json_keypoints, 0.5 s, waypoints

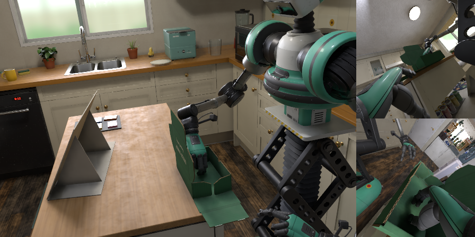R 369 -54 878, 7 -1 -100, -6 100 -2, 25, tips 15 26 124, 24 67 125, 7 67 125, -10 40 66, -22 39 59. L 211 231 800, 57 -62 -54, -44 33 -84, 96, tips 16 13 123, 24 -106 124, 6 -107 125, -10 -40 67, -21 -39 60. Base. Camera 602 919 1516, -16 -91 -39, -98 20 -8
{"right": {"points": [360.0, -52.1, 997.9, 370.1, -76.2, 878.6, 367.5, -30.8, 877.9], "thumb": [15.2, 26.4, 124.3], "index": [23.6, 66.6, 125.1], "middle": [6.6, 67.2, 124.8], "ring": [-10.3, 39.9, 66.4], "little": [-21.8, 39.1, 59.5]}, "left": {"points": [143.2, 305.1, 865.0, 185.9, 249.6, 751.6, 236.7, 211.5, 848.7], "thumb": [16.4, 13.0, 122.8], "index": [23.8, -105.9, 124.2], "middle": [6.2, -106.7, 125.4], "ring": [-10.2, -39.7, 67.1], "little": [-21.1, -38.8, 59.9]}, "base": [0.0, 0.0, 0.000]}

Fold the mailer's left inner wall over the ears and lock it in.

{"right": {"points": [361.3, -50.2, 984.5, 372.1, -82.6, 866.0, 369.2, -25.9, 863.8], "thumb": [15.9, 26.4, 124.3], "index": [24.5, 89.5, 127.1], "ring": [-10.3, 40.1, 66.6], "little": [-21.5, 39.2, 59.2]}, "left": {"points": [180.6, 291.2, 845.7, 225.0, 231.3, 740.3, 265.8, 197.6, 820.1], "thumb": [15.2, -2.4, 124.5], "index": [23.7, -89.3, 125.3], "middle": [6.2, -92.3, 125.3], "ring": [-10.3, -39.7, 66.4], "little": [-20.8, -38.9, 60.0]}}
